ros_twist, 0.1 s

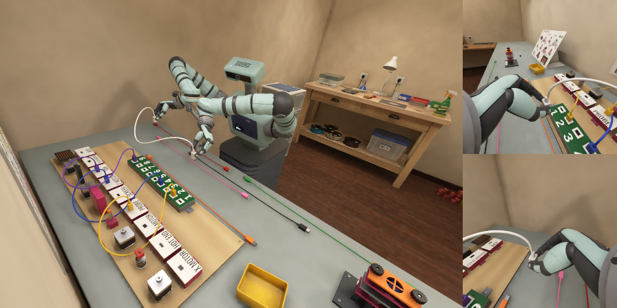R 574 -210 169, 71 -1 -70, -1 -100 1, 5, tips 14 26 104, 13 49 105, 6 38 53. L 636 150 168, 71 -1 -70, -1 -100 0, 4, tips 14 -27 104, 14 -50 105, 5 -37 53. Base. Camera 1059 642 565, -68 -53 -51, -66 74 12

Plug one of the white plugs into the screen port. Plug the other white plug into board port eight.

right_twist: {linear: {x: 0.016, y: -0.009, z: -0.011}, angular: {x: 0.00, y: 0.00, z: 0.00}}
right_gripper: {position: 0.000}
right_thumb: {thumb_x: 0.000, thumb_y: 0.000, thumb_z: 0.000}
right_index: {index_x: 0.000, index_y: 0.000, index_z: 0.000}
right_middle: {middle_x: 0.000, middle_y: 0.000, middle_z: 0.000}
left_twist: {linear: {x: 0.016, y: -0.010, z: -0.009}, angular: {x: 0.00, y: 0.00, z: 0.00}}
left_gripper: {position: 0.000}
left_thumb: {thumb_x: 0.000, thumb_y: 0.000, thumb_z: 0.000}
left_index: {index_x: 0.000, index_y: 0.000, index_z: 0.000}
left_middle: {middle_x: 0.000, middle_y: 0.000, middle_z: 0.000}
cmd_vel: {linear: {x: 0.219, y: -0.054}, angular: {z: 0.00}}
